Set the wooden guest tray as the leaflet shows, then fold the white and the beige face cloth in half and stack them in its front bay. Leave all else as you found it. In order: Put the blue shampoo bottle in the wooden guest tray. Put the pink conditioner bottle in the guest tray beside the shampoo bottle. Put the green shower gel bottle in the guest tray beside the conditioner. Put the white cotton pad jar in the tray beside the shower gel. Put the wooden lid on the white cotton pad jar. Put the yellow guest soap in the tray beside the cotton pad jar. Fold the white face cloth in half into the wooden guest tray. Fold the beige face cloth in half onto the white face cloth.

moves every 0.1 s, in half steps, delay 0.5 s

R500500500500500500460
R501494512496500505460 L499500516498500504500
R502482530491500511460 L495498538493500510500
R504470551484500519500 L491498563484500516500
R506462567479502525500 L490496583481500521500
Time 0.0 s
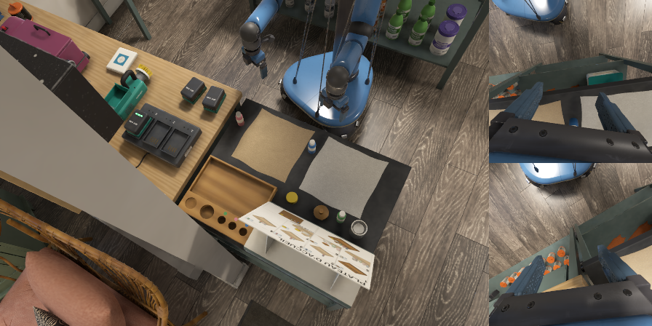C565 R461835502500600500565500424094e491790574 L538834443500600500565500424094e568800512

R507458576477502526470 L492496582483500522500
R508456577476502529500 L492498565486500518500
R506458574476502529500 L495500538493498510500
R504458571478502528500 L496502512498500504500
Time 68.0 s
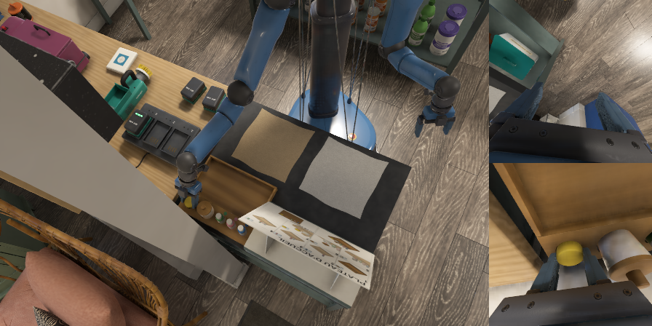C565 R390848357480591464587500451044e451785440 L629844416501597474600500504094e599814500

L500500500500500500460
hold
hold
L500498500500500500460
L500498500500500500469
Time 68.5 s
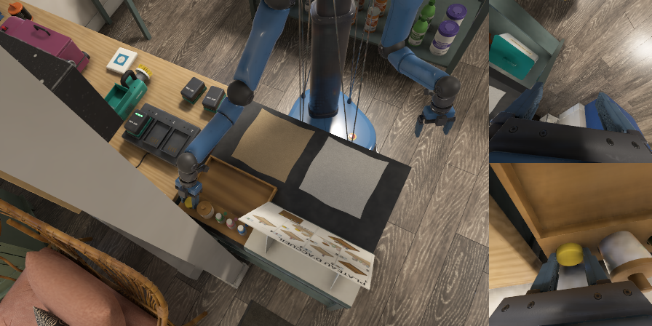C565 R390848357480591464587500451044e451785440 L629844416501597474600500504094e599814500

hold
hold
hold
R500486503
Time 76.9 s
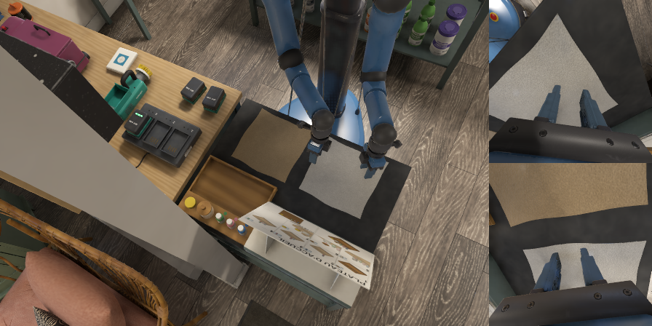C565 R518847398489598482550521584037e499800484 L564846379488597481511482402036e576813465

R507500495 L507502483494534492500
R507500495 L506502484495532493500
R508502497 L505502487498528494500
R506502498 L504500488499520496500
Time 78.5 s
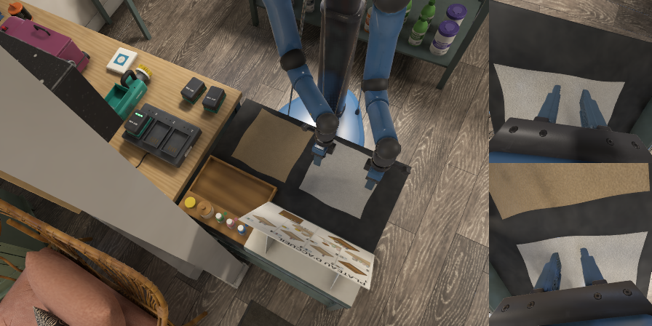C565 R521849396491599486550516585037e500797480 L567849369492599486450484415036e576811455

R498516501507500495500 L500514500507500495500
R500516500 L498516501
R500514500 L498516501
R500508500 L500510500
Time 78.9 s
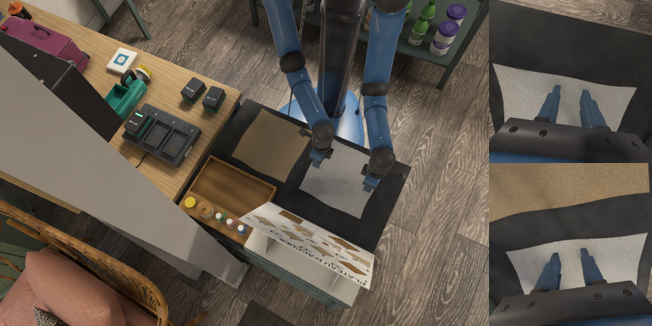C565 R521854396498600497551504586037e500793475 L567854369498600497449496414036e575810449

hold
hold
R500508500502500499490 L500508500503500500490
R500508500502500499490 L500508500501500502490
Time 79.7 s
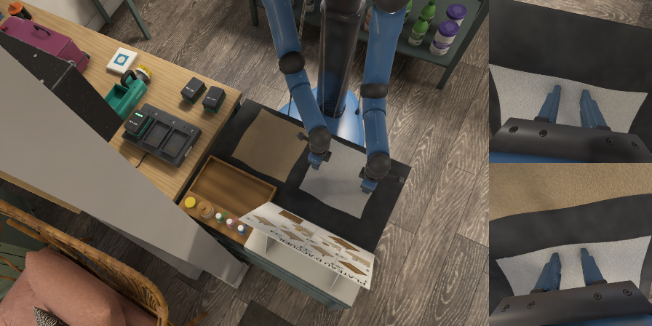C565 R520857396500600500551500586037e499792473 L566857369501600500449500414036e574809447

R500508500500500500490 L499510498500500500490
R499508498500500500491 L500510500500500500491
R499508498500500500491 L500510500501502502492
R500508500500500500495 L501508502503502500494
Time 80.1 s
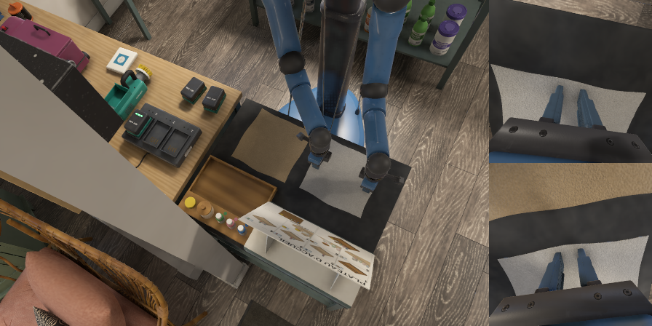C565 R520857396499600500551500586027e499791473 L567857369500600500449500414024e574809447

R500506500500500500495 L501506502502500499500
R500504500 L501504502
R500502500 L501502502
hold
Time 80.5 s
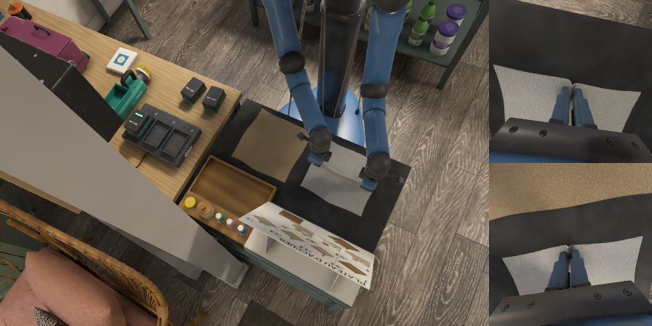C565 R520857396500600500551500586009e499792473 L566857368500600499448499414006e574809447

hold
R499480498493500505500 L500480500493500505500
R498458497486500508500 L500458497487500509500
R496438498479500512500 L499438496481500511500
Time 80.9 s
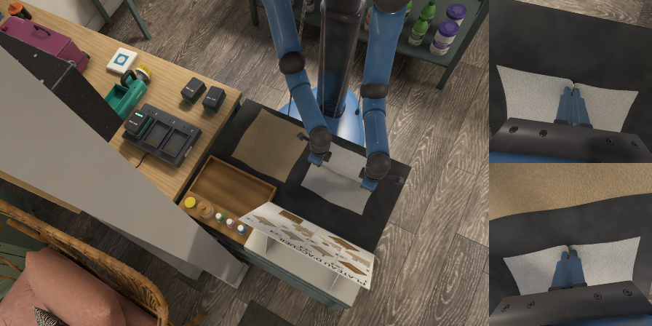C565 R520857396500600500551500586003e499792473 L566857368500600499449500414003e574809447

R495426496476500515500 L498426497476500515500
R495420496474500516500 L497420495474500516500
R494422495474502516500 L497420492473500514500
R494424495474500516500 L494424492473500514500
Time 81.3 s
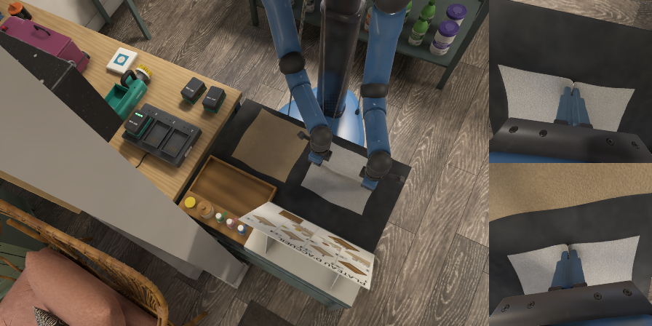C565 R520852396497600495551506586003e500794476 L566853368497600495449494414003e575810450

R489428495474500516500 L491428494474500516500
R482438496474500516500 L483436497474500516500
R474448499476500515500 L477448499476500515500
R481470501485500510500 L483470500485500510500
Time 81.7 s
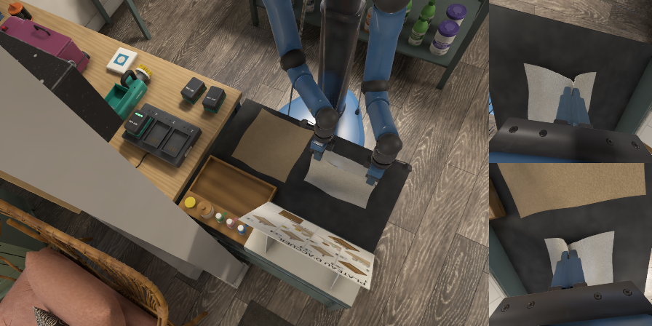C565 R519835395486596476549528582003e501798482 L566835367486596476450472418003e576811454

hold
hold
L500502497
hold
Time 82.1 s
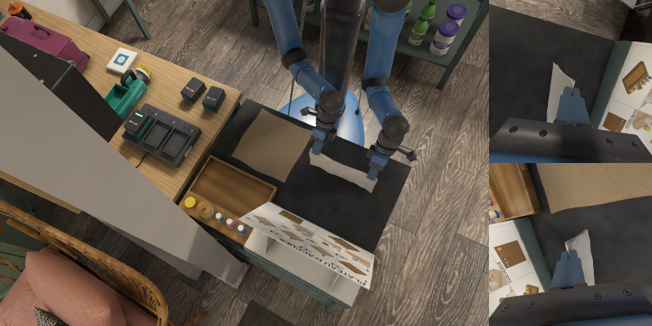C565 R516821394475587458545549575003e502801487 L562821366475587458455451425003e577812459

hold
R460482506498500501500 L462484505497500500500
R420468508497500502500 L420470508496500501500
R399476510497500502500 L399476510497500502500
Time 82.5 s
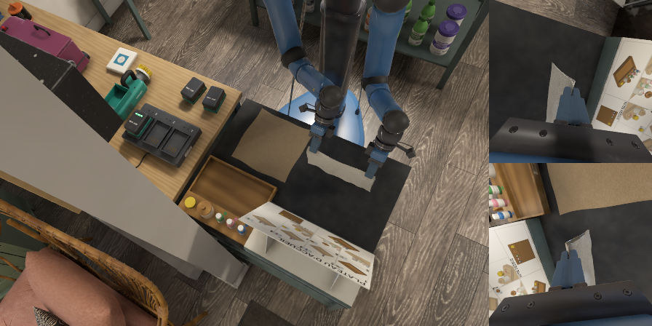C565 R515820394474586456544551574003e502801487 L561820366473586456456449426003e577812459

R395490511497500502500 L395488511497498502500
R395496511497500502500 L398494511497498502500
R396496513495500503500 L398496511497500502500
R399496513 L398496511497500502500
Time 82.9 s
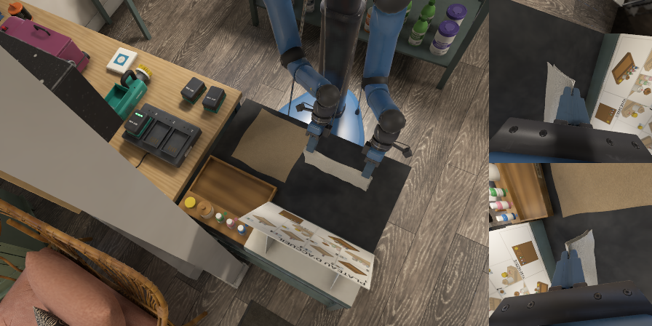C565 R507817395473585455543552573003e498802489 L553817367473585455456447427003e575812459

R398496511497500502500 L398494511497500502500
R396496513497500502500 L396496513497500502500
R396494513497500502500 L396496513495500503500
R398496511497500502500 L398496511
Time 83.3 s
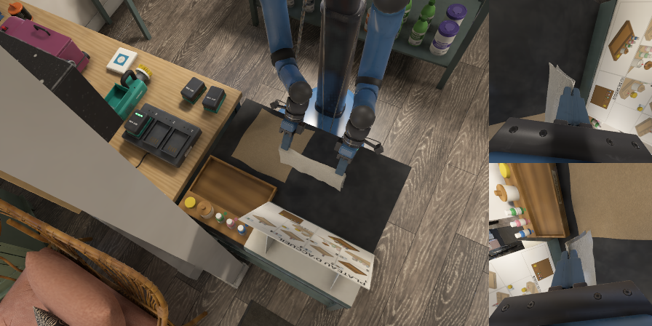C565 R483815397472584453542555572003e489806494 L530815369472584453457445428003e570812458

R398496511495502503500 L398494511497500502500
R397496510 L398494511496500501500
R397494507498500504500 L397496507496500501500
R397496497496500505500 L396498495497500502500
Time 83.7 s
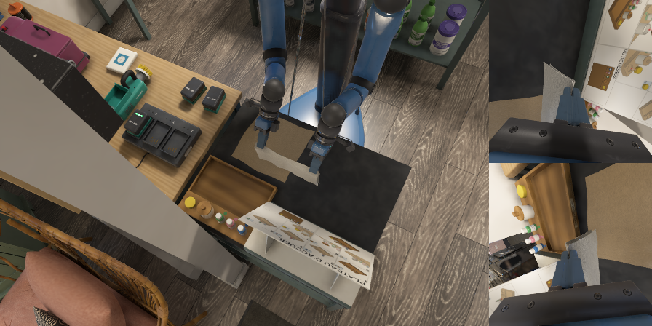C565 R460814400472582451541557571003e481808497 L507814372471582451459443429003e562810456

R400500483495500503500 L400500483495500503500
R408500467495500503500 L408500467495498503500
R419502455495500503500 L418502453493498505500
R430504439493500505500 L430504439493500505500
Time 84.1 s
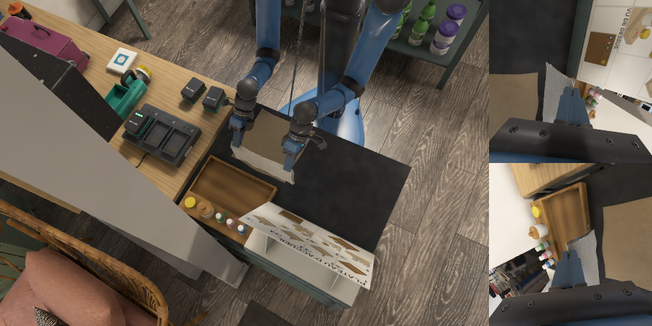C565 R437813402470580449540559570003e474807498 L484813374470580449459441431003e551807452

R440504430493500505500 L440506430493500505500
R448506424493500505500 L449506421493500505500
R455506419493500505500 L454506418492500503500
R456506418493502505500 L455506416492500503500
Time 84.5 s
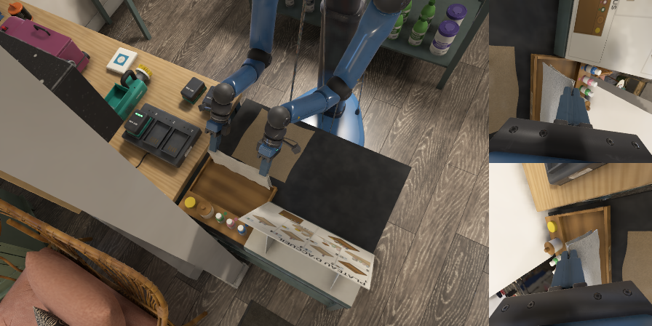C565 R416814395469578446539563568003e465803492 L463814368469578445461437433003e539800446

R457508422493502505500 L458508420495500503500
R466518436494500502500 L466518436495500503500
R479530456496500501500 L479530456
R501538494498500501500 L500540493
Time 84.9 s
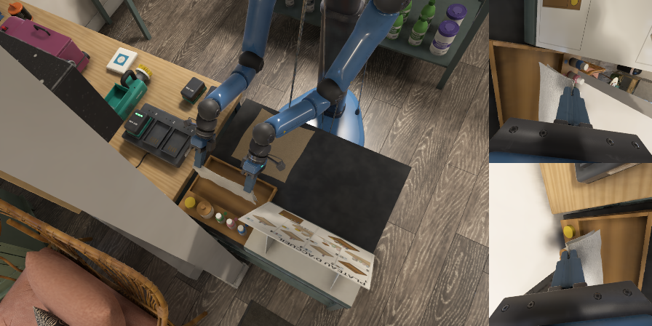C565 R404816379467575442537567565003e458795481 L451815352467574442463433436003e530789437

R519544526 L519544523500500500500
R527546542502500499500 L528548539502500499500
R527544542503500498500 L527544542503500498500
R526546540 L526546540
